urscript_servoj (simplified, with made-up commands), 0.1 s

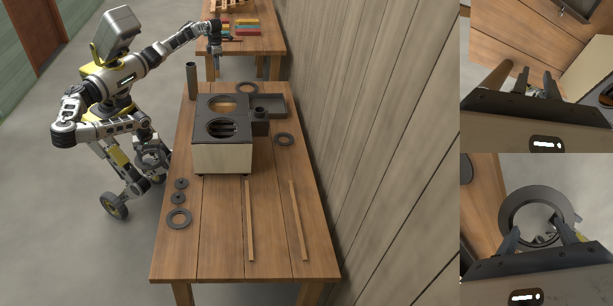R joints 103 47 -110 123 -89 76 -61, 357 -165 64, 0 0 -100, -71 -71 0, 71. L joints 147 81 -118 110 -73 113 -103, 331 398 256, 0 0 -100, 74 -68 1, 30. Torso joints 226. Base. Camera 1237 -849 1065, -40 61 -68, 84 55 -1
right: servoj([1.7943, 0.8260, -1.9266, 2.1520, -1.5477, 1.3339, -1.0613])
right: rq_move(91)
left: servoj([2.5575, 1.4187, -2.0678, 1.9149, -1.2657, 1.9668, -1.7902])
left: rq_move(186)
set_torso([0.226])
set_base([0.000, 0.000, 0.0000])

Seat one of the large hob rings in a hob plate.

right: servoj([1.7968, 0.8262, -1.9244, 2.1526, -1.5443, 1.3364, -1.0615])
right: rq_move(82)
set_base([0.009, 0.000, 0.0000])
